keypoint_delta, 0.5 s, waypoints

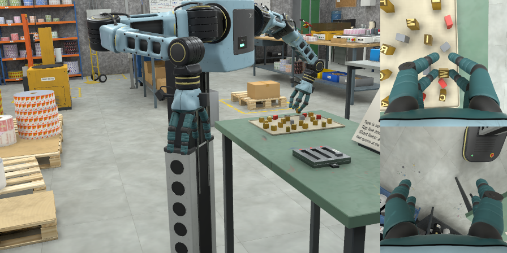R -13 298 1002, 0 100 0, 46 0 89, 112, tips 19 -66 131, 19 66 131, -19 66 131, -19 -66 131. L 498 449 2020, -42 90 -9, -20 0 98, 15, tips 19 16 131, 19 -15 131, -19 -17 132, -19 17 132. Base. Camera 1369, -1 25 97, 100 4 0

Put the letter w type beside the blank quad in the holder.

R499500500501500500501500500t500500500i500500500m500500500r500500500 L486474375505501458535498461t500500500i500500500m500505498r500494498 B500500500
